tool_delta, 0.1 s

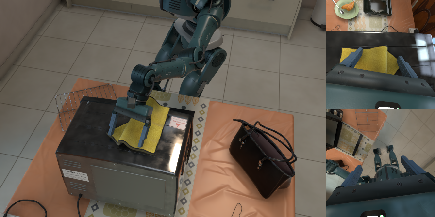R -152 666 1411, 0 100 0, -54 0 84, 110. L -103 961 755, -26 79 -56, -90 1 44, 99. Camera 2041, 1 74 68, 100 -2 0

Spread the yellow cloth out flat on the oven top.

R501499500500500500500 L503504508510502489511
